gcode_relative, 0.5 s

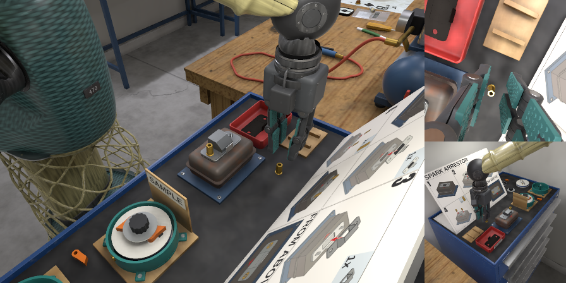R 799 -99 60, 1 1 -100, 99 -14 1, 24. Camera 894 -516 438, -38 64 -67, 88 47 -5

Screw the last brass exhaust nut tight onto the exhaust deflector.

G91 G1 X-0.7 Y-1.0 Z-25.7 A0.0 B0.0 C1.5 S20.4
